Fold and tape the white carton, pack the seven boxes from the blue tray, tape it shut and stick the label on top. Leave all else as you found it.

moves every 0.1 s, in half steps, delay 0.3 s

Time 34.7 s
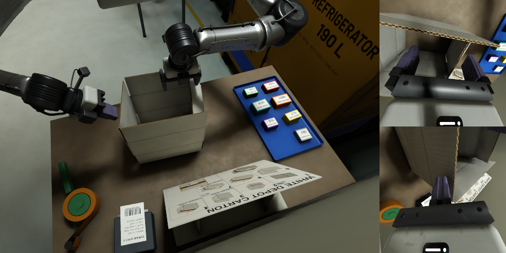C561 R449632332565574516572433518000e345605359 L495632362496598517597500525094e571594388

R532518510 L487510498
R532526508 L489508497
R528532510 L490510498
R524536510 L490512498
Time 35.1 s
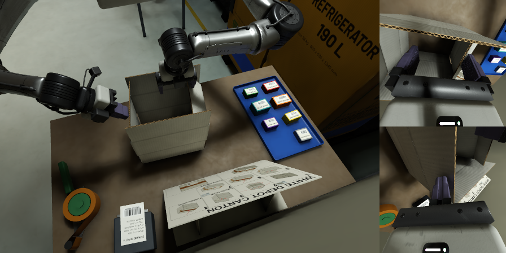C561 R457633333565574516572433518000e351608356 L492634361496598517597500525094e569595386

R518538508 L488516499
R513540507 L486520499
R509542504 L483522498
R503540505e505508502 L480526497
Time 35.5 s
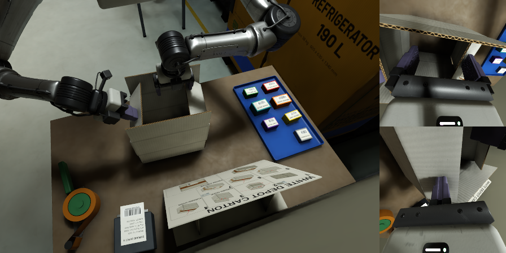C561 R462638334566574516571432519000e355613355 L490636361496598517597500525094e567596385

R500536504 L478532496
R497530504 L476534497
R496526502502500504500 L475534500
L478536501
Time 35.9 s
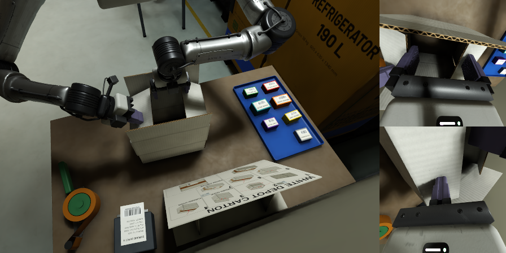C561 R465644335566573516571432519000e357615356 L487640359497598517597499525094e564599384

L481536499
L488524499
hold
R500500500 L498504501
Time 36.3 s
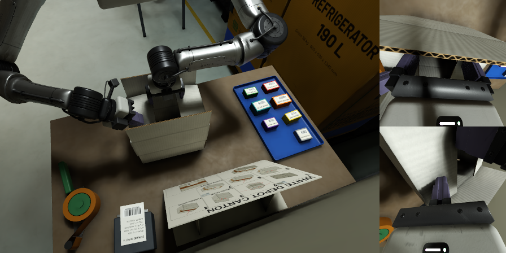C561 R465647335565574517571433519000e358616356 L483646359496598517597499525094e559602383

L498504501500500500500
R498494501
R496456497
R494414492
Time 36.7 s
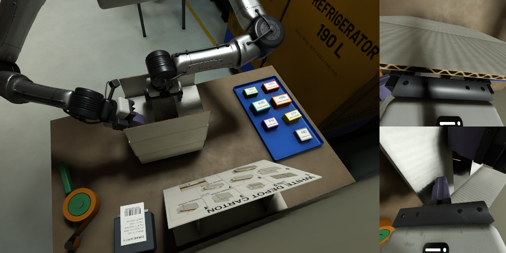C561 R465648335565574517572433519000e358616356 L481649358496598517597500525094e558604383

R493394488500498500500
R494396485
R497412465
R499434439
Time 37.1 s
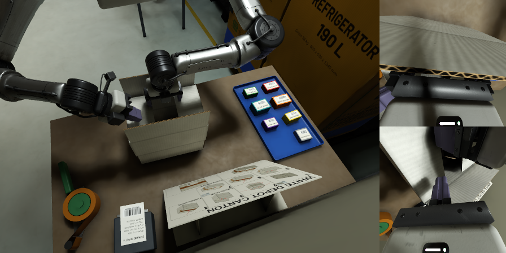C561 R464639335565574516572433519000e357613354 L481649358496599517597500525094e558604383

R506474418500498500500
R508508414
R506528444
R500530484
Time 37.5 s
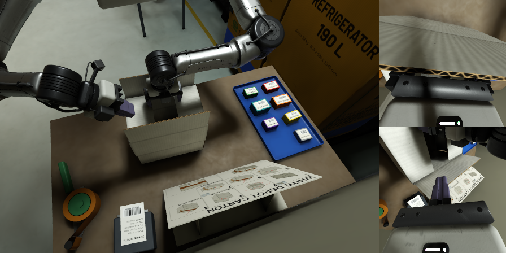C561 R464620325565574517572433519000e359606348 L481649358496599517597500525094e558604383

R492524523
R487514543
R484512554
R485520556
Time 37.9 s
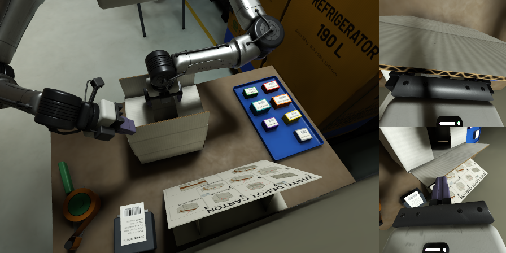C561 R465625316565574518571433520000e364607346 L481649358496599517597500525094e558604383

R485530556
R487538552
R488546545
R490554540
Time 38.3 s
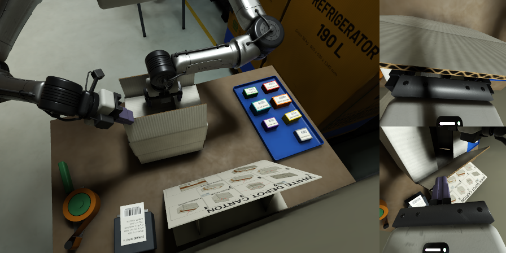C561 R462626325565574517571433520000e358608350 L481649358496599517597500524094e558604383

R490560532
R493564524
R496564514
R498560508
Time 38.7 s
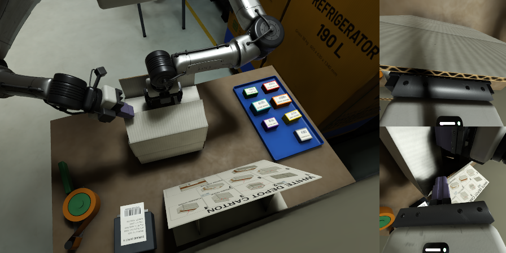C561 R460633334565574517571432520000e354610355 L481649358496599516597500525094e558604383

R499540503
R500518500
hold
hold
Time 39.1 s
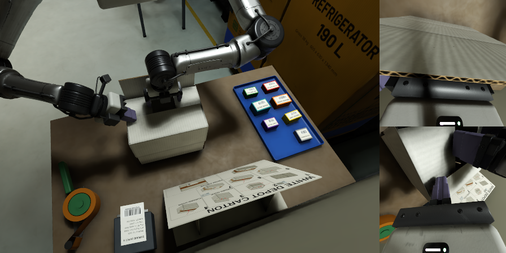C561 R459646338565574518571433520000e352614359 L481649358496599516597500525094e558604383

L501468502498504501500
L502436499492508502500
R499506498 L502430495484516504500
R499508498 L501448493480524504500
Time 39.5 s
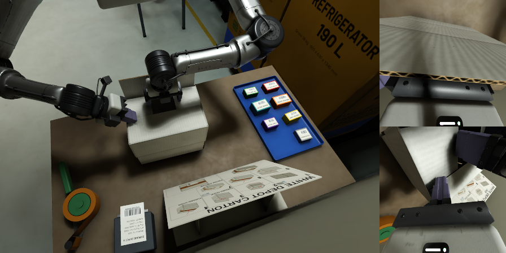C561 R459647338565574518571433520000e352615360 L481649358496599516597500525094e558604383

R500508500 L499458494476528506500
L499460494474528507500
L502458495474528507500
L500458496474528507500
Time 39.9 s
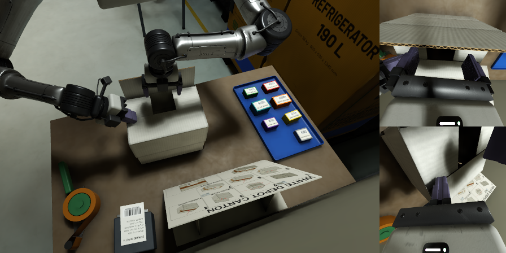C561 R459647338565574518571433520000e352615360 L481636357495600505599505511094e560597382

L495458496474528507500e519470501
L491460496474528507500
L484464500474528507500
L475470504474526507500
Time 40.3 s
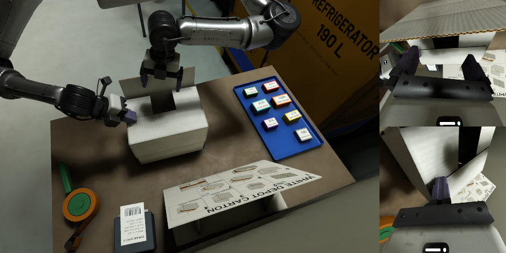C561 R459647338565574518571433520000e352615360 L481627356489599487599510489094e564592382

L466478509474526507500
L461488512474528507500
L459496513473528505500
L458500511473528505500
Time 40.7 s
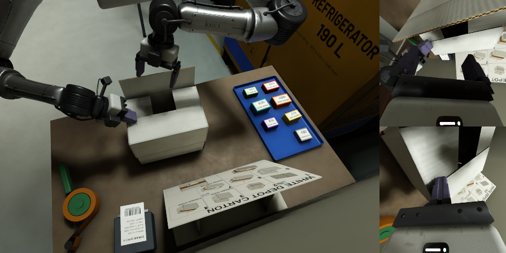C561 R459647338565574518571433520000e352615360 L477620356480594472594510467094e566588382

L460508510476528506500
L466520509476528506500
L475540504479522507500
L486554496484516504500
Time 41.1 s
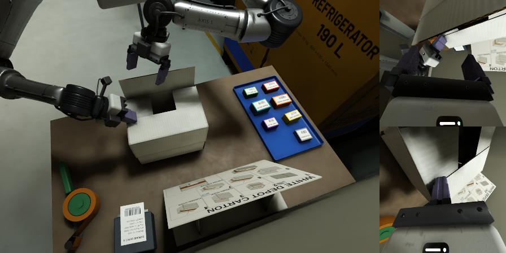C561 R459647338565574518571433520000e352615360 L469619358471587461586506450094e564589381

L501540472492510502500
L512516450496504502500e514492506
L515504444
L515508451
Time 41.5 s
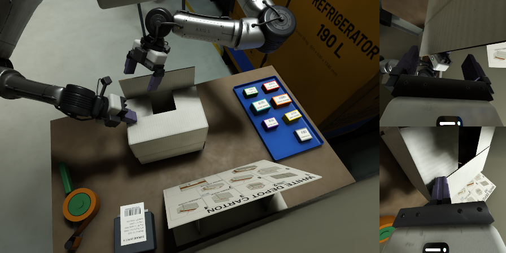C561 R459647338565574518571433520000e352615360 L464626359461580454577500436094e563596383

L513514457
L514518458500498500492
L511522462
L510524468499496498491
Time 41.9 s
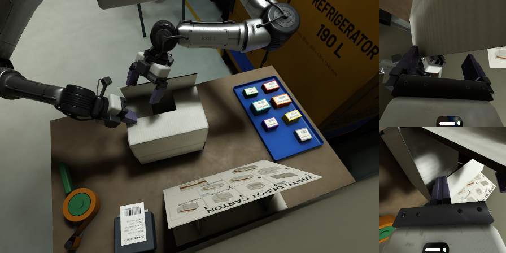C561 R459647338565574517571433520000e352615360 L466629348459579454575500434094e566595384

L508526477499490498500
R497504504 L509528484499484498494
R497484504e498486492 L504520491499488498500
R497462499 L502512495499492498493
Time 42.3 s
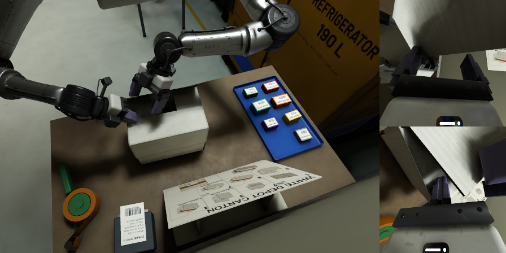C561 R459647337565574517571432520000e352615360 L468633342459579454575501434089e566596385

R501448493 L501508497499494498500
R503448489 L503514496499492498494
R505444484 L502518499499488498500
R498442479500500500540 L504524498499482498500
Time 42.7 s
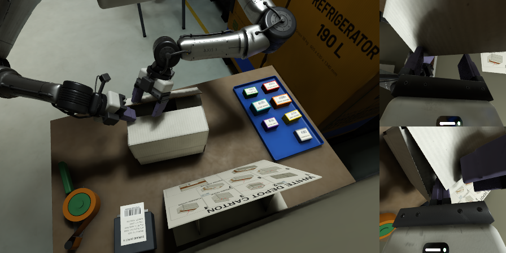C561 R459644337565574517571433520000e352612358 L469635340462579451580501439076e565598385

R461452473500500500540 L502530499501478497500
R417470468498500501540 L501536502501478497500
R392490463489500506540 L499540503499482498500e484526504
R390502459478500510540 L497542504500486500497
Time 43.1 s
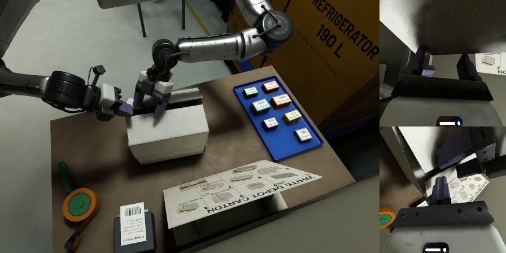C561 R458630333565574517571433520000e353608354 L470638339467578447585501448070e564601386

R393512457471500513540 L498534501
R391518458467502515535 L499524503
R390520457467502515500 L499516503
R392522456467502515500
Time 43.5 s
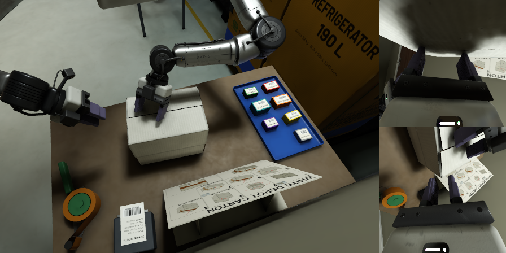C561 R437629325561579509574439527029e340598361 L470645339474578444591500458070e561606387

R398532457467502515500
R401546460467502515500
R418568465469500514500
R437586471469500514500
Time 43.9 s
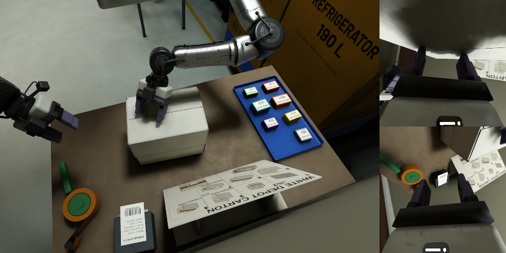C561 R414633315553584489581455539059e328586371 L470646339474578443591500458068e561607387

R451600476467502515500
R460604481467502515500
R463606481467502515500
R465608480469504514500
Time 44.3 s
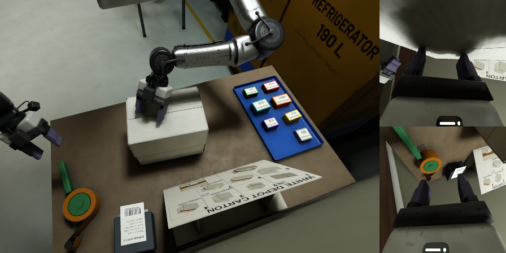C561 R398648308544584469584473547059e323582376 L470646339474578443591500458068e561607387

R471610484474502511500
R481604490480502509500
R491566496489502506500
R498526501496502502500
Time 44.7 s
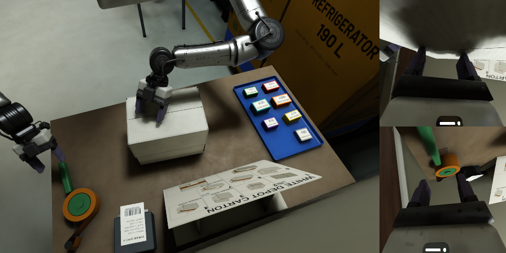C561 R390670303535579450587494549059e325591378 L470646339474578443591500458068e561607387

hold
R501502502
R503506501
R509522486
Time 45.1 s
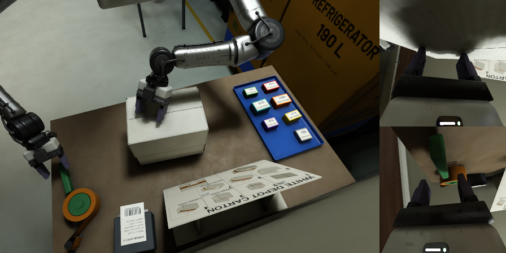C561 R388681302532576444587500549059e328602380 L470646339474578443591500458068e561607387

R516540471e531534477
R524550464
R522548465
R517542473
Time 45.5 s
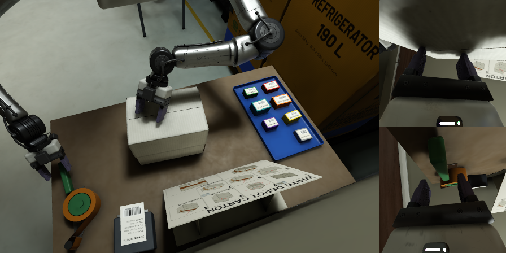C561 R390685300532576444587500549059e329604379 L470646339474578443591500458068e561607387

R511532478
R506518490
hold
hold
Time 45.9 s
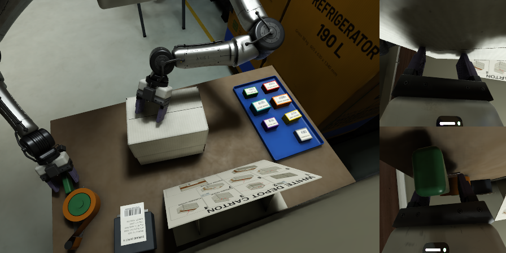C561 R394693294532576444587499549059e338612374 L470646339474578443591500458068e561607387

R499502503500500500460
R498502501500500500460
R498500501500500500460
hold
R499500503500500500460
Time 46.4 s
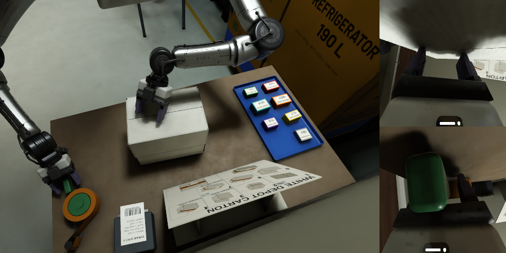C561 R395695292532576444587500549059e340614373 L470646339474578443591500458068e561607387

R499502503500500500460
R499500503500500500464
hold
hold
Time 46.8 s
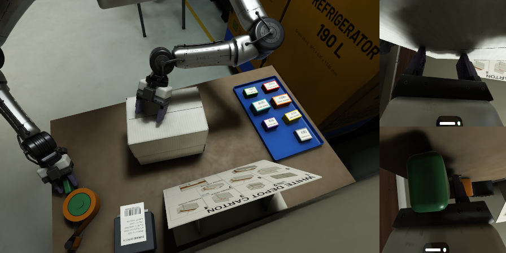C561 R394695292532576444587500549036e340614373 L470646339474578443591500458068e561607387

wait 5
R499500503
hold
hold
R502456504
R506410506
R511382503503500501500
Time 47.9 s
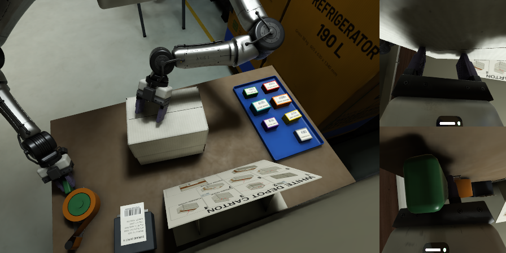C561 R394695292532576444587500549022e340614373 L470646339474578443591500458068e561607387

R520386507510502502500
R532388513515502503500
R539394518521502505500
R546400523523502506500
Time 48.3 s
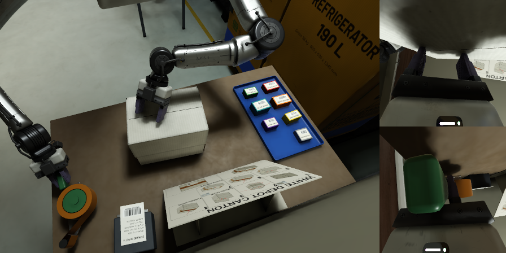C561 R395681294530578446587500549022e334606373 L470646339474578443591500458068e561607387

R553402526524504507500
R558404528524504507500
R560404527525502505500
R560404527525502505500e534494454
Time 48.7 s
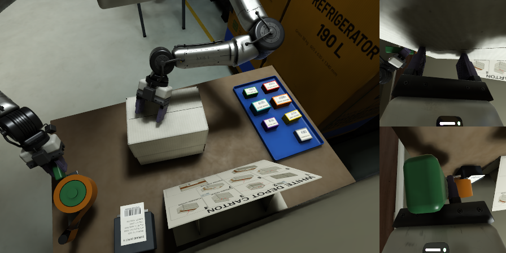C561 R403660297525587458588497547022e333597369 L470646339474578443591500458068e561607387

R558404528524502507500e541492449
R558406528524502507500e548492445
R561406529523504506500e556492443
R561406529523504506500e562490442
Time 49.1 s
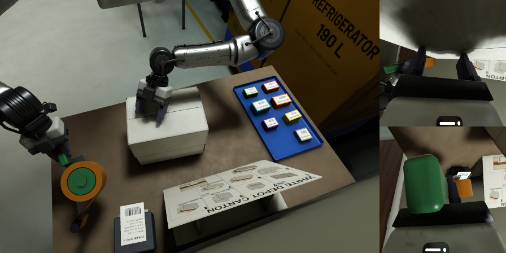C561 R413643303519595474589494544022e338595361 L470646339474578443591500458068e561607387

R563408529526502506500e570484440
R572414529526502506500e572464436
R581422529523502506500e571440437
R589436530521504505500e573432442
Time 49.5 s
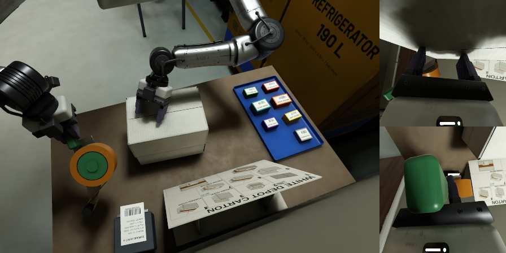C561 R426622310511599494591492540022e350594349 L470646339474578443591500458068e561607387

R596448530518504504500e579432448
R602466529515502503500e585436455
R605476527511502503500e587450463
R607484526510502502500e592456469
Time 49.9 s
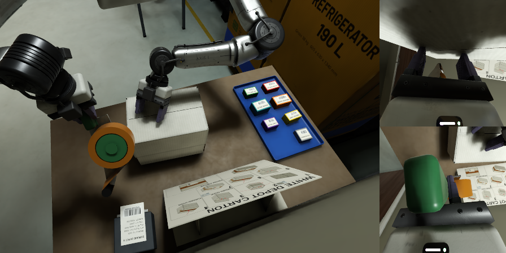C561 R440608315506599511592491538022e366584336 L470646339474578443591500458068e561607387

R610488527510500502500e602468475
R606490525510502502500e606484482
R609490525510502502500e610496489
R607492526510502502500e609500496
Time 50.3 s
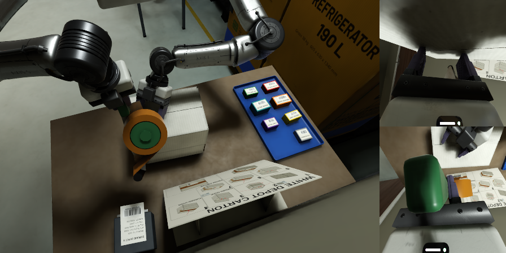C561 R464601323502597523593490535022e385573328 L470646339474578443591500458068e561607387

R610490527512500501500e610492502
R607490526513500502500e614494509
R606488525514502504500e616494517
R608488528519504506500e619494527
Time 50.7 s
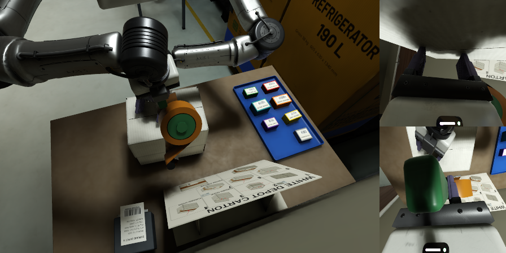C561 R487600328499595531594490533022e408571326 L470646339474578443591500458068e561607387

R607490531526504506500e621482535
R605498535530504509500e620482547
R600504537530504509500
R578522556530504509500
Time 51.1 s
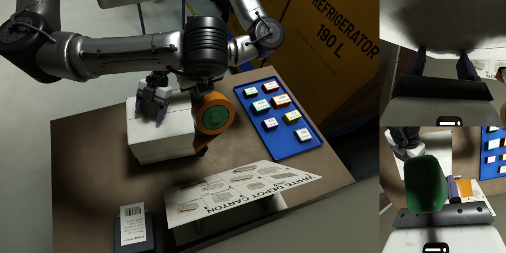C561 R510598334496591542595490530022e432569329 L470646339474578443591500458068e561607387

R547544575532504508500
R504560584532504508500
R477558576529504507500
R475538547519502506500
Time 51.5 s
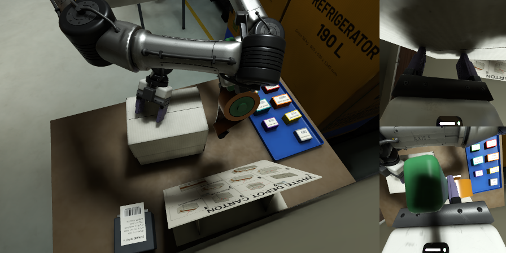C561 R528598341491580559596491526022e456569341 L470646339474578443591500458068e561607387

R489514517
hold
hold
hold
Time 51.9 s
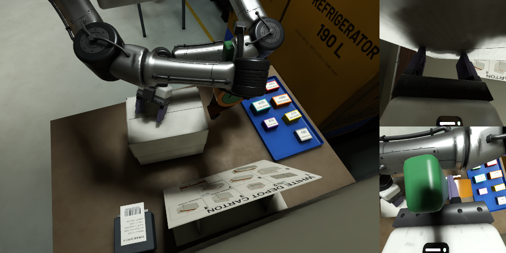C561 R528610358488564576597493522022e454583341 L470646339474578443591500458068e561607387

hold
hold
R499500498
hold
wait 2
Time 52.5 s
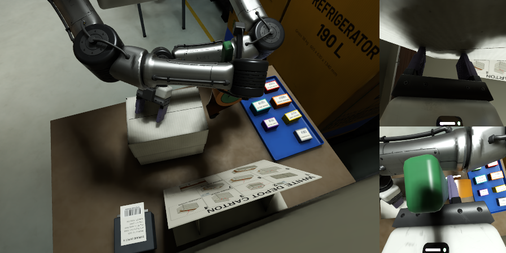C561 R528610358488564576597493522022e454583341 L470646339474578443591500458068e561607387

R503502501498500510500
R504504500495502521500
R497500499e513482502
R487496498498500505500e492490493
R479496495e482500487
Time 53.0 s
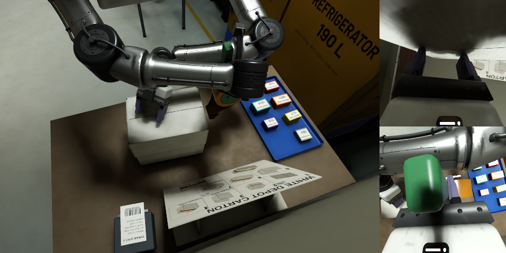C561 R528611358487564576597493522022e455583342 L470646339474578443591500458068e561607387

R480498497e481502490
R484498495
R489498497
R493486499
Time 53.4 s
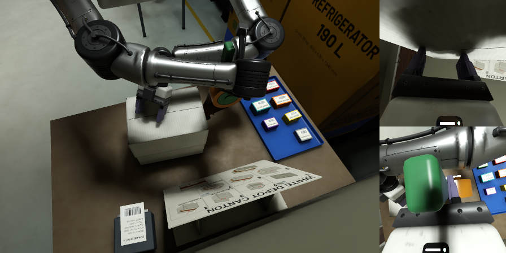C561 R527611357483565574598501522022e454582341 L470646339474578443591500458068e561607387

R496474500
R495462498
R495460498
R495460498
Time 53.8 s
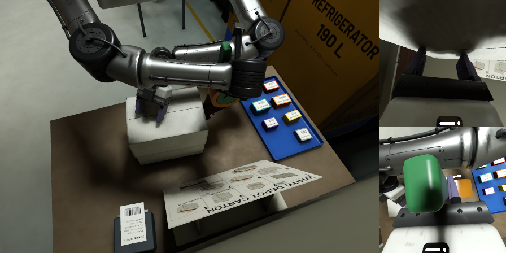C561 R526610357485565575598498521022e452582340 L470646339474578443591500458068e561607387

R493464499
R493470499499500507500
R492478498
R493484499499500503500
